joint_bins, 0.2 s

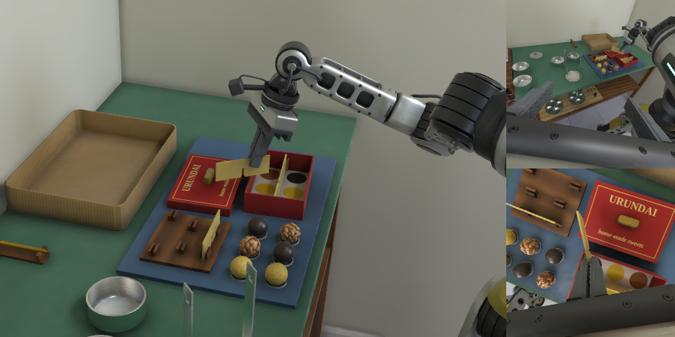R joints -50 29 84 103 -113 95 -29, 74 -633 118, 29 -11 -95, -35 -94 0, 2. L joints 37 53 -4 141 -63 72 -16, 271 91 385, 6 -91 -41, -100 -3 -8, 110. Torso joints 437. Base. Camera 941 270 878, -59 -61 -53, -74 67 5

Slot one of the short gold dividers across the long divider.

127 114 139 133 121 128 143 0 128 128 128 128 128 128 128 255 128 128 128 128
